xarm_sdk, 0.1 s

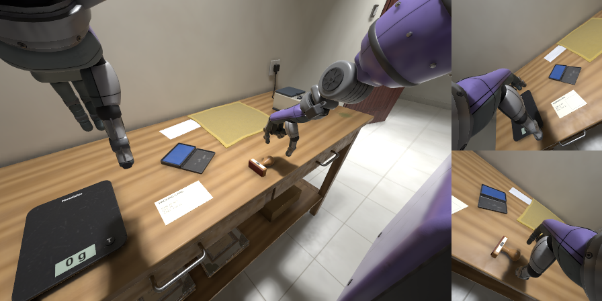R 438 -422 880, 1 0 -100, 100 -1 1, 40, tips 15 9 124, 15 85 125, 6 44 75, -10 40 66. L 448 -55 1042, 0 0 -100, -100 0 0, 96, tips 15 12 123, 21 -106 124, 4 -106 125, -13 -107 122. Camera 196 -53 1166, 64 -49 -59, -60 -80 0
right.set_servo_cartesian([437.8, -422.2, 879.8, 179.7, 0.0, 89.5])
right.set_gripper_position(355)
right.move_thumb(14.5, 9.0, 124.0)
right.move_index(14.8, 84.6, 125.0)
right.move_middle(6.1, 43.5, 74.6)
right.move_ring(-10.0, 40.1, 66.5)
left.set_servo_cartesian([447.9, -54.9, 1042.0, 180.0, 0.0, -90.0])
left.set_gripper_position(850)
left.move_thumb(15.1, 12.0, 123.1)
left.move_index(21.1, -105.7, 124.2)
left.move_middle(4.0, -106.2, 125.3)
left.move_ring(-12.5, -106.9, 121.6)

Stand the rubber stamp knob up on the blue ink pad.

right.set_servo_cartesian([427.5, -415.7, 878.8, 180.1, -0.2, 89.4])
right.set_gripper_position(356)
right.move_thumb(14.8, 8.3, 124.0)
right.move_index(14.8, 85.2, 124.9)
right.move_middle(6.1, 43.5, 74.7)
right.move_ring(-10.0, 40.1, 66.6)
left.set_servo_cartesian([448.2, -55.1, 1041.9, 180.0, 0.0, -90.0])
